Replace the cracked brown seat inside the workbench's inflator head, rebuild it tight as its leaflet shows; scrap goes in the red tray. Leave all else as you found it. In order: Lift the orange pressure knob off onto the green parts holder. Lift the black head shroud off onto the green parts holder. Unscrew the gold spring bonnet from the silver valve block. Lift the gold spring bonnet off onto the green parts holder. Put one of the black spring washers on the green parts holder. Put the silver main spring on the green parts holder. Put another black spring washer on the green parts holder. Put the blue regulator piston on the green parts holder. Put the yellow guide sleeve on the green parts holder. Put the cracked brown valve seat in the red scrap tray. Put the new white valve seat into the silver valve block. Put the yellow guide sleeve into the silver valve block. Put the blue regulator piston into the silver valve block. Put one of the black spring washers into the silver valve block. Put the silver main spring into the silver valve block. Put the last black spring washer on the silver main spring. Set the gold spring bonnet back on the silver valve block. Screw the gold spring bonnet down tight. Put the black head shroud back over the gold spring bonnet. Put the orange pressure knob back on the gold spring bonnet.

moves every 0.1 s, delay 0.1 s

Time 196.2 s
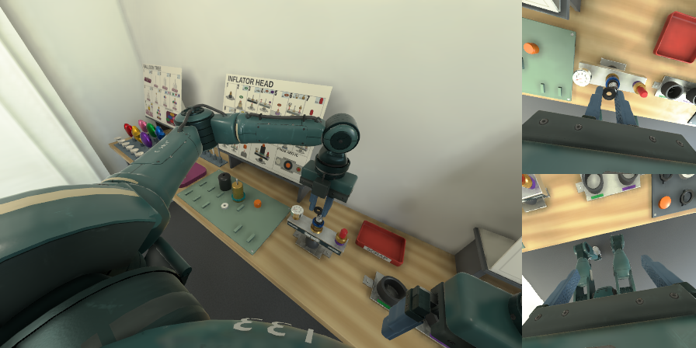C537 R553578259500600500579500438110e620537230 L537593331500600500578500437023e464544348

L457502524e454498498
L453507526
L453511526
L455515526
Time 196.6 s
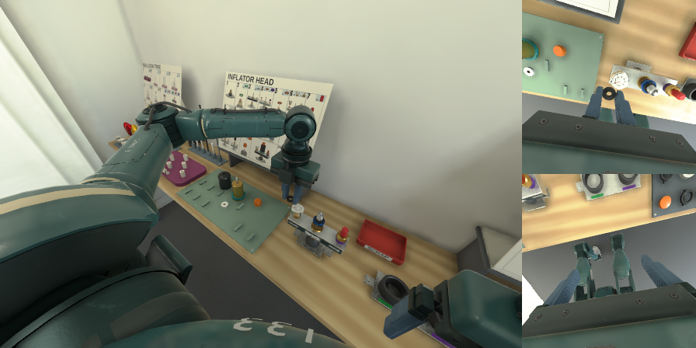C537 R553576259500600500579500438110e620536230 L518593341501600500578499437023e445542347

L457521524
L459527523e463506485
L463532521
L470539517
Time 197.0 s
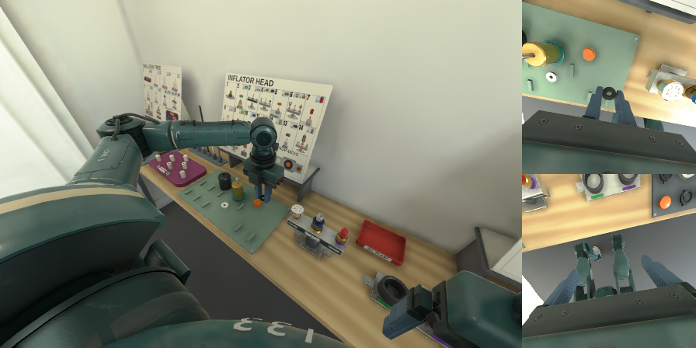C537 R553578259500600499579500438110e620537230 L500605352500600500578499437023e427547342

L477544513
L486540508
L494533504
L498524502
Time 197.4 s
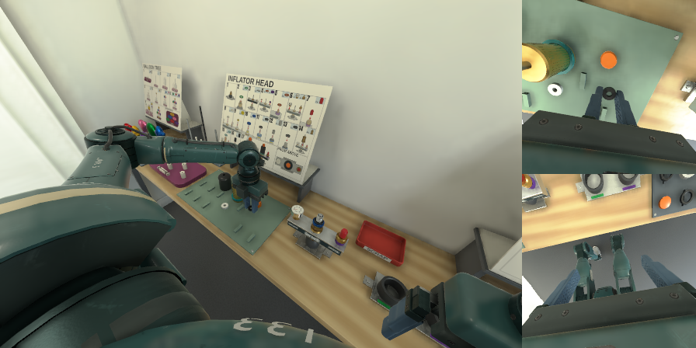C537 R553578259500600499579500438110e620537230 L492622356500600499578499437023e420551338

L500517501
L500510500
L500505500
hold
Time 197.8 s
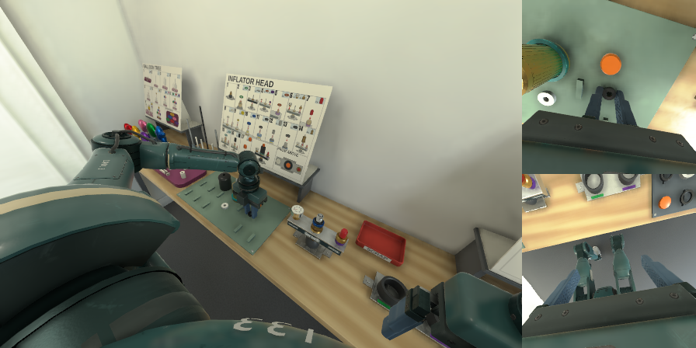C537 R553578259500600499579500438110e620537230 L492629357501600500578499437023e420554338

hold
L500502499500500500512
hold
hold
hold
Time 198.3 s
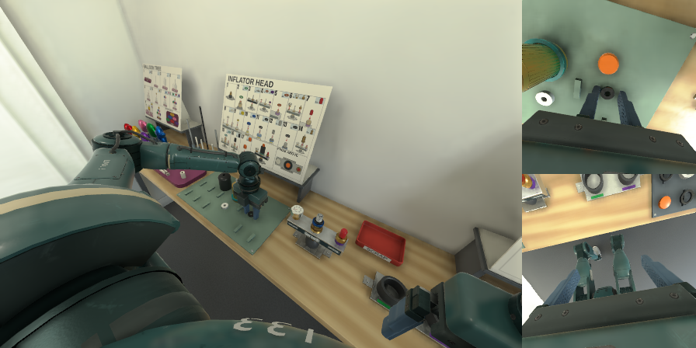C537 R553578259500600500579500438110e620537230 L492629357501600500578500437034e420554339

hold
L498502501500499501500
hold
hold
L498495501
